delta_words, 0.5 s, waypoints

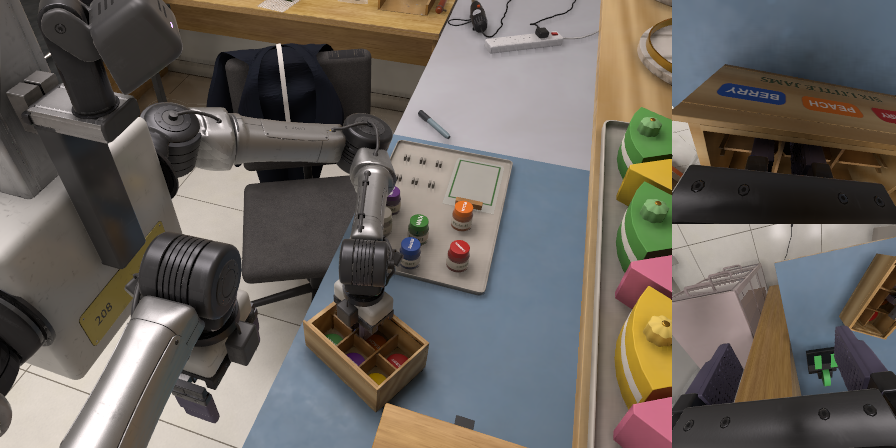R -147 574 334, 0 100 0, 34 0 94, 94. L 25 835 571, 0 100 0, 68 0 -73, 18. Camera 877, -2 71 70, 100 3 0

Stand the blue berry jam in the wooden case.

R right 0 L right 16 up 68 away 28 open 32
